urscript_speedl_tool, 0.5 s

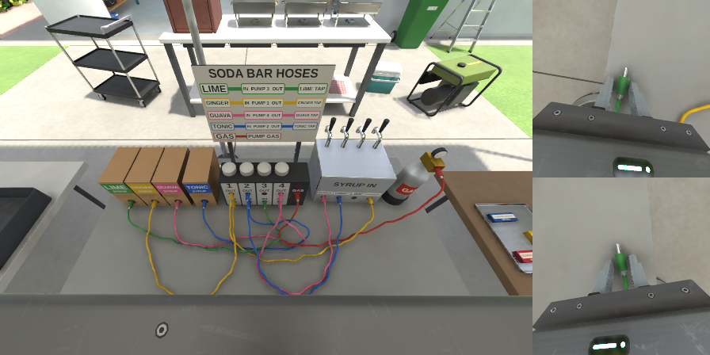R 482 803 -11, 41 91 3, 8 0 -100, 28. L -429 804 -42, -42 91 1, 2 0 100, 28. Base. Head 0 54. Camera 824, 0 81 58, 100 0 0

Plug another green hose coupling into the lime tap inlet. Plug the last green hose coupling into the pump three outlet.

speedl(in_tool([-0.003, -0.001, 0.007, 0.00, 0.00, 0.00]), a=5) # right
rq_move(189) # right
speedl(in_tool([-0.004, 0.001, 0.006, 0.00, 0.00, 0.00]), a=5) # left
rq_move(189) # left
set_base([0.000, 0.000, 0.000])
set_head([0.00, 0.00])
